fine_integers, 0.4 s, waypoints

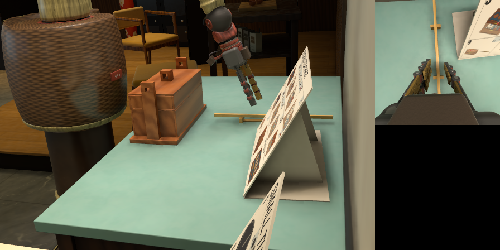R 610 174 866, 35 5 -93, 13 -99 0, 36. Base. Camera 1029 -1159 1313, -42 84 -35, 90 42 -9
60980,17424,86564,-30569,-2012,-5655,3647,0,0,0

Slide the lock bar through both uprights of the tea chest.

61097,17402,81245,-30497,-2207,-5847,3649,-7,0,1
